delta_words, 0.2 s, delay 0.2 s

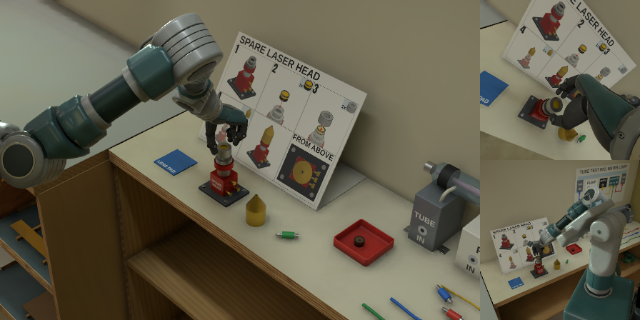R -25 1080 1528, 0 100 0, 71 -1 70, 45, tips 15 17 124, 24 76 125, 6 76 125, -10 40 66, -22 39 59. Base. Camera 1222, 1 59 81, 100 -1 0

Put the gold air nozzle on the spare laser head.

R right 22 up 15 near 33 ccw 19 open 15t500493500i500508500m500508500l500500500 B500500500
